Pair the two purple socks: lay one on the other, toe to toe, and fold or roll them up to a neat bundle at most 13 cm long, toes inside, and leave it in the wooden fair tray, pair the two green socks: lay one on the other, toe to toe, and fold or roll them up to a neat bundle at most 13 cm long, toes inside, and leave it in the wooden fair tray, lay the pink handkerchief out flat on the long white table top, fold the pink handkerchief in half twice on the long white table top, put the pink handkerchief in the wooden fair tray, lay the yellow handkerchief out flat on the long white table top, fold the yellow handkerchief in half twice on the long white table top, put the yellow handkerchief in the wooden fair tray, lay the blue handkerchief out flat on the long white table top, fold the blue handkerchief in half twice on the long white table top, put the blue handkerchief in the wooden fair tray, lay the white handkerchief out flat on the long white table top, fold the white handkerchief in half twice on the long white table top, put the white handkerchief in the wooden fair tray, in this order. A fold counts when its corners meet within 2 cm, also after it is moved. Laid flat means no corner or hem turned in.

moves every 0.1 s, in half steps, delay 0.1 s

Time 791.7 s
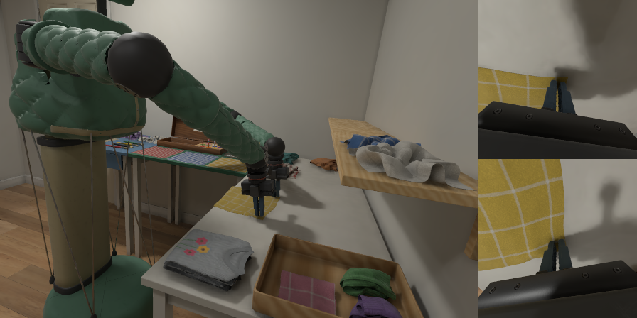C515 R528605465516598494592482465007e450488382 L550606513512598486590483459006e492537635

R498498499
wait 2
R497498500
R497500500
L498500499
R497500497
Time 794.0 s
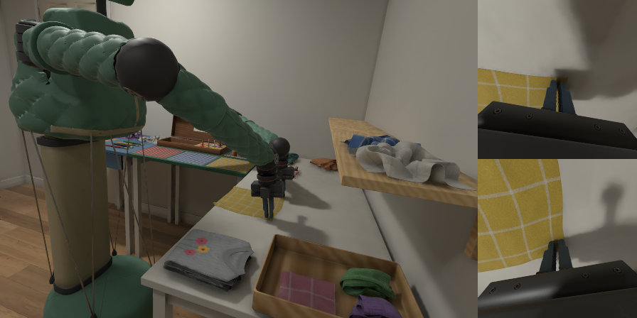C515 R537606464516599495593483468007e453490385 L556606513513598487591482462006e493537633

R518500497 L513498500
R520500498 L513498500
R520498498501498498500 L513500500501498498500
R518498497 L513498500
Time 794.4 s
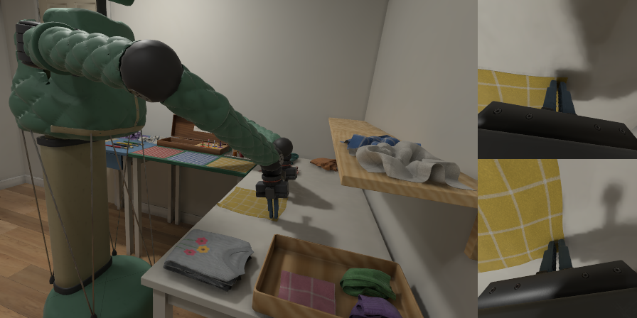C515 R542606464516599495594483470007e454490387 L559606513513598487592483464006e493537632

R518498497500496500500 L511498499501498498500
R514500496 L508498499498498499500
R506500499
hold
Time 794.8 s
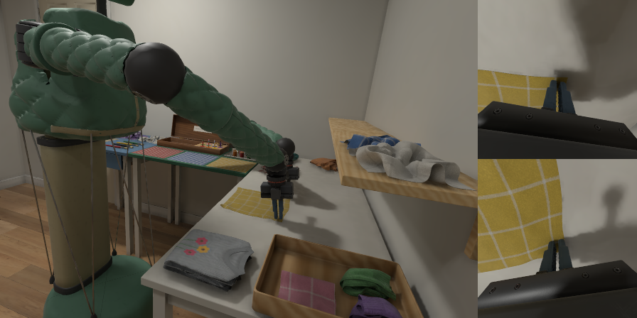C515 R545606463516599495595483472007e455491389 L562606513514598487592482465006e494537631

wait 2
R497494497 L498494499
R498486499 L498486499
R497480500 L498480499
R494478501500500497508 L496476499501500498509
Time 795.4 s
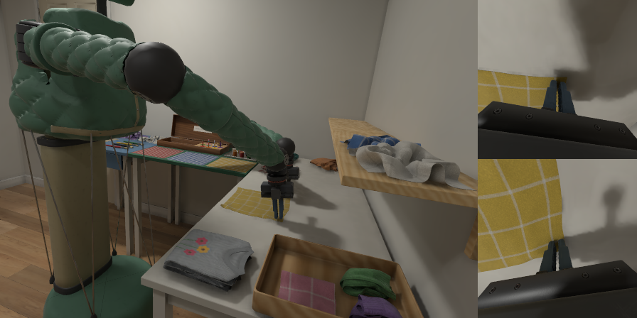C515 R546605463516599495595483472007e455491388 L562605513514598487592482465006e494537631

R493476499498502493500 L493474499497504495500
R489472501497506487517 L487472500492508491518
R478470505496506486500 L477472507489512488500
R466470511494506485509 L466470511489512488508
